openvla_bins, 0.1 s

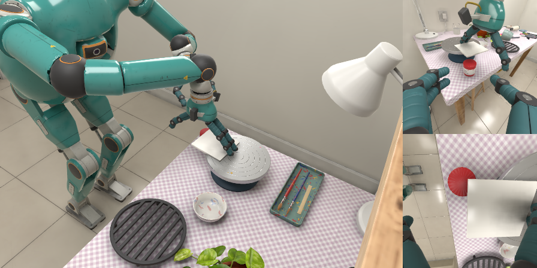R -1 20 978, -1 78 63, 85 34 -41, 126, tips 0 -102 126, 12 103 128, -12 102 129. L -11 -107 1071, 26 87 -43, -95 15 -28, 74, tips 0 46 145, 12 -45 147, -12 -45 146. Camera 717, 7 -75 -65

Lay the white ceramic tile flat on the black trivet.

130 122 122 128 124 124 255 128 128 128 128 128 128 128 128 128 128 128 128 128 128 128 151 128 128 128 128 128 128 128 128 128
